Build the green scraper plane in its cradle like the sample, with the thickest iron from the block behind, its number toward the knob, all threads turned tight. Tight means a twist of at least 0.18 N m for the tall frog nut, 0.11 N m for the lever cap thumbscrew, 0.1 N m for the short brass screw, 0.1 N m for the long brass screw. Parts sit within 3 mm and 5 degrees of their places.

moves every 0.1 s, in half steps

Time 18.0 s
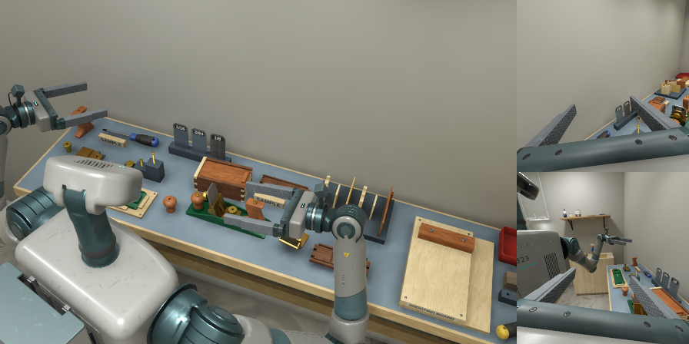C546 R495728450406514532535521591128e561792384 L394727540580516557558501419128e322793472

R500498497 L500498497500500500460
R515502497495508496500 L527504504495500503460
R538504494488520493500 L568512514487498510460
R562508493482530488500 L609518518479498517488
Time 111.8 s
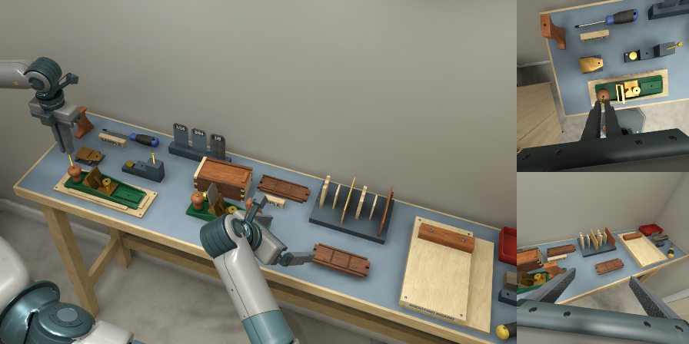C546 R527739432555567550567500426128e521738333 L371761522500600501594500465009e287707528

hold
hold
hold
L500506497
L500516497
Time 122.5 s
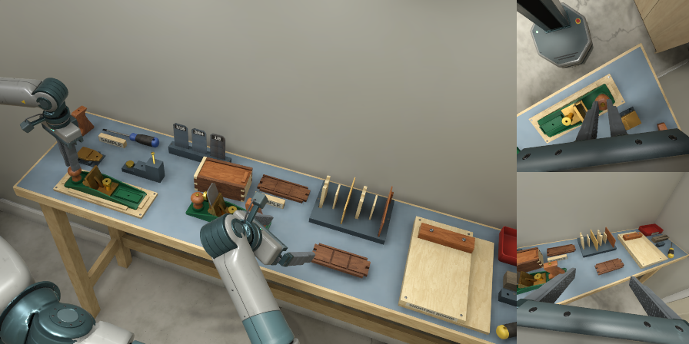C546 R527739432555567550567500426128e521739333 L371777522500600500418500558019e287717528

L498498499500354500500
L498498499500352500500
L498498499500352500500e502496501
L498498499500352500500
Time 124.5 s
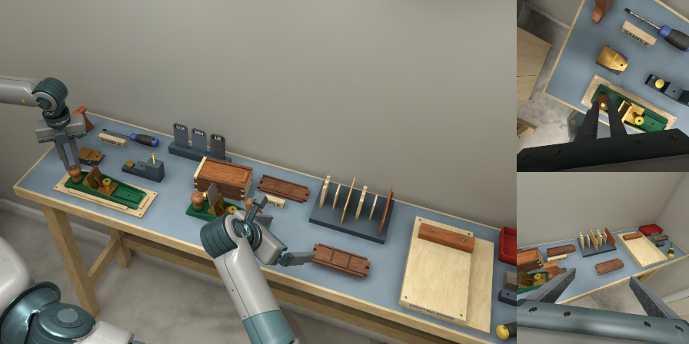C546 R527739432555567550567500426128e521739333 L371777522500600500592500538019e286714528

L498498499500446500500
L498498499500534500500
L498498499500604500500
L498500499500634500500e502502501
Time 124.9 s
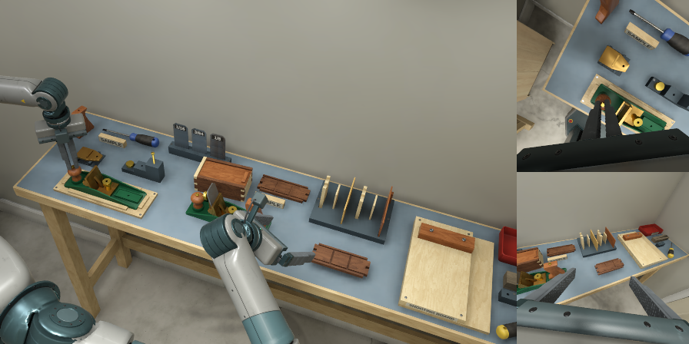C546 R527739432555567550567500426128e521738333 L371777522500600500597500524009e287714528

L498500499500644500500
L498500499500646500500
L498500499501648498500
L498500499501648498500e500504500
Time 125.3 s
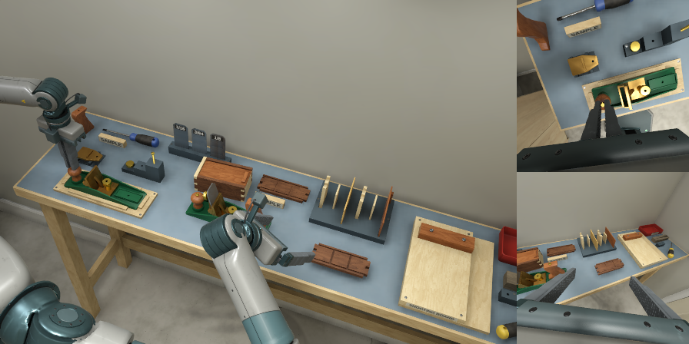C546 R527739432555567550567500426128e521738333 L371777522500600500589500454009e287715528

L498500499501648498500
L498500499500646500500
L498500499500646500500
L498500499500648500500e504502501
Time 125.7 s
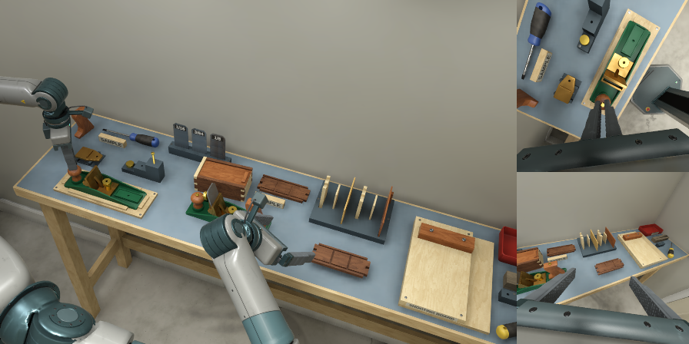C546 R527739432555567550567500426128e521738333 L371777522500600500516500401009e287716528

L498500499500648500500
L498500499500648500500
L498500499500648500500
L498500499500648500500e502502501
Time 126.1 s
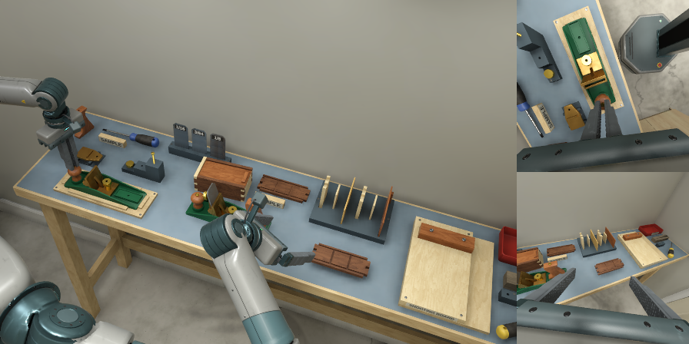C546 R527739432555567550567500426128e521739333 L371777522500600500438500422009e287716528

L498500499500646500500
L498500499501646498500
L498500499501646498500
L498500499500648500500e502502501
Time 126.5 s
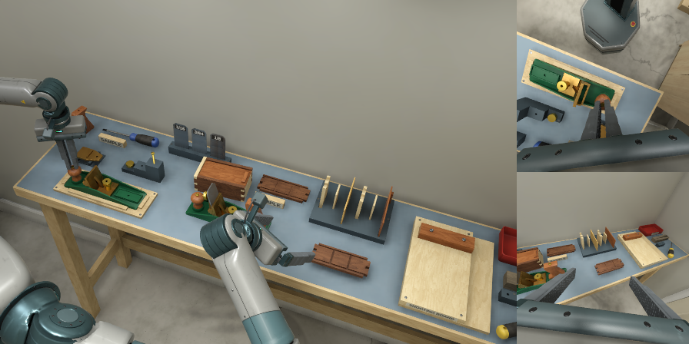C546 R527739432555567550567500426128e521738333 L371777522500600500400500492009e287717528

L498500499500648500500
L498500499500648500500
L498500499500648500500
L498500499500640500500
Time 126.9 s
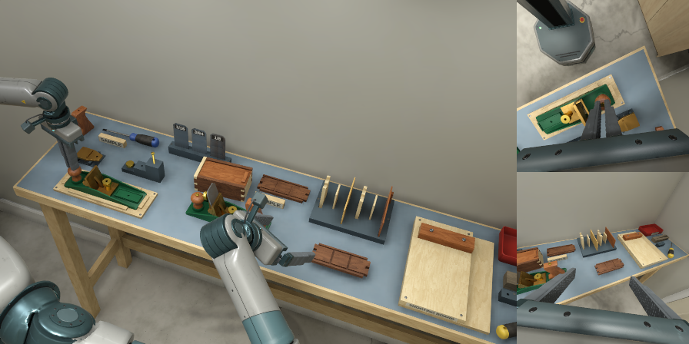C546 R527739432555567550567500426128e521738333 L371777522500600500427500569009e287717528

L498500499500602500500e504500501
hold
L498500499501522498500
hold
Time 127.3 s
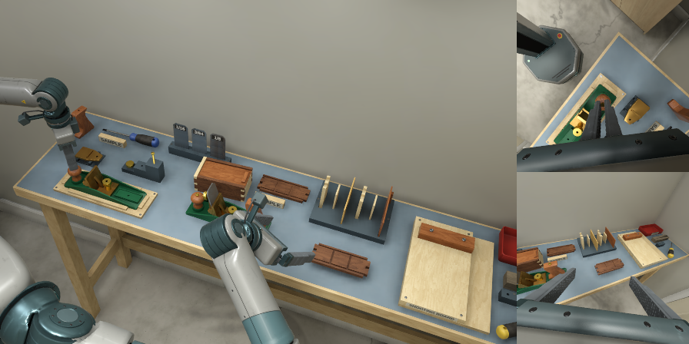C546 R527739432555567550567500426128e521738333 L371777522500600500454500589009e287717528

hold
hold
L498500499500454500510
L498498499500408500500
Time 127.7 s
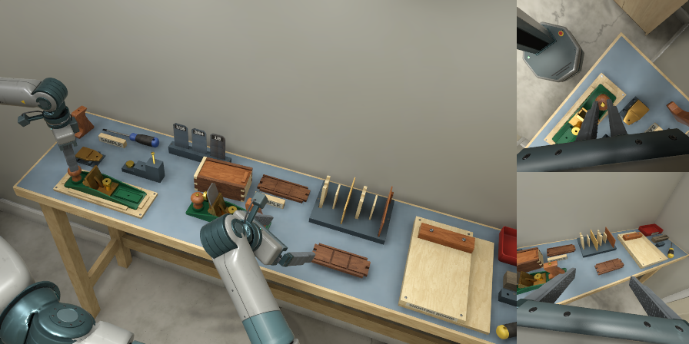C546 R527739432555567550567500426128e521738333 L371777522500600500451500587020e287717528

L498498499500370500500
L498496499500358500500e504494501
L497498498500354500500
L498498499500354500500
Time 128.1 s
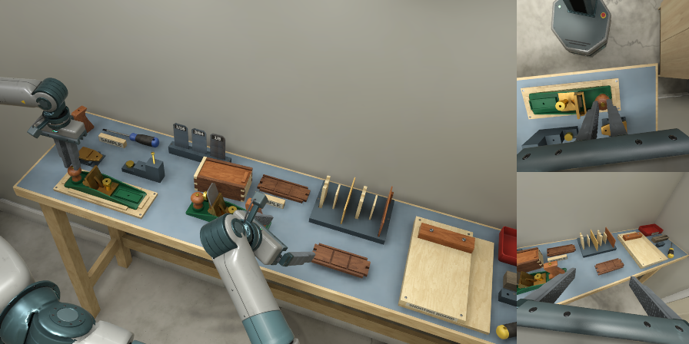C546 R527739432555567550567500426128e521738333 L371777522500600500402500520019e287717528

L498498499500352500500
L498498499498352499500e503496500
L498498499498352499500
L498498499500352500500
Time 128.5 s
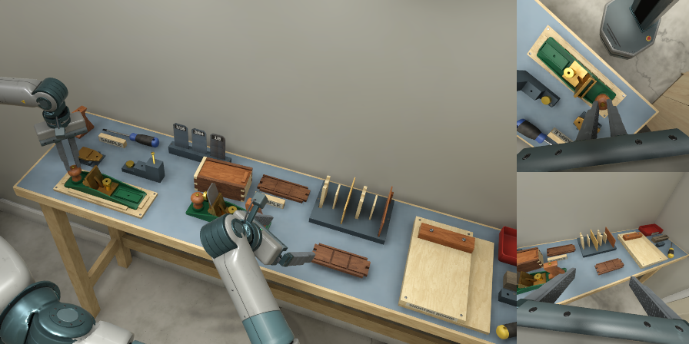C546 R527739432555567550567500426128e521738333 L371777522500600500419500441019e287716528

L498498499500352500500
L498500499500354500500e504494501
L498500499500354500500
L498498499500352500500
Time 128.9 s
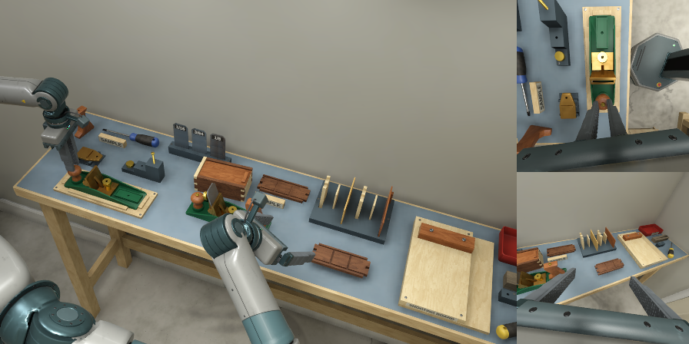C546 R527739432555567550567500426128e521738333 L371777522500600500488500401019e287716528

L497500498500352500500
L498498499500352500500e500494500
L498498499500354500500
L498498499500354500500
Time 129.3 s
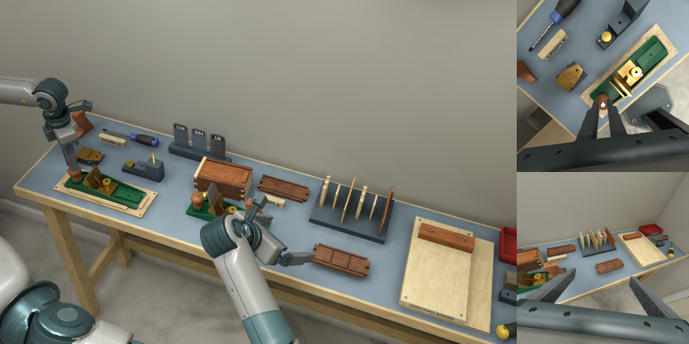C546 R527739432555567550567500426128e521738333 L371777522500600500566500425019e287715528

L498498499500352500500
L498498499500352500500e500492500
L498498499500352500500
L498498499500352500500
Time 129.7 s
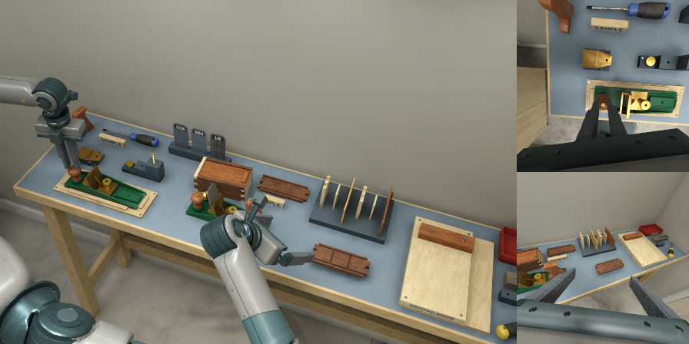C546 R527739432555567550567500426128e521738333 L371777522500600500600500498019e286714528

L498498499500352500500
L498498499500368500481
L498498499500446500500
L498500499502534501500e506500502
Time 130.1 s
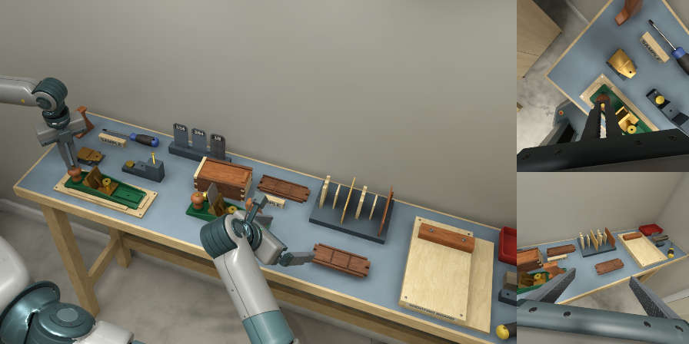C546 R527739432555567550567500426128e521738333 L371777522500600500585500553010e286714528

L498500499502604501500
L498500499502634501500
L498500499500644500500e504502501
L498500499500646500500
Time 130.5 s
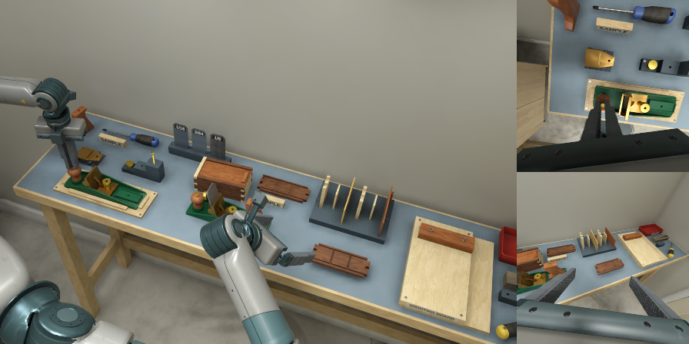C546 R527739432555567550567500426128e521738333 L371777522500600500599500484010e287715528

L497502498500648500500
L497500498500648500500
L497500498500648500500e504504501
L497502498500646500500
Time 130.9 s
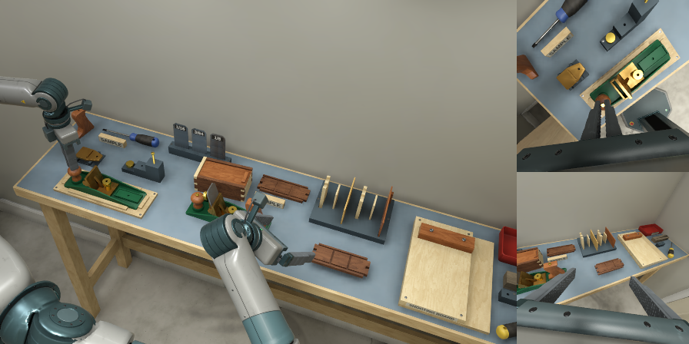C546 R527739432555567550567500426128e521738333 L371777522500600500554500416010e287715528

L497502498500646500500
L497502498500646500500e500502500
L497502498500648500500
L496500499500648500500
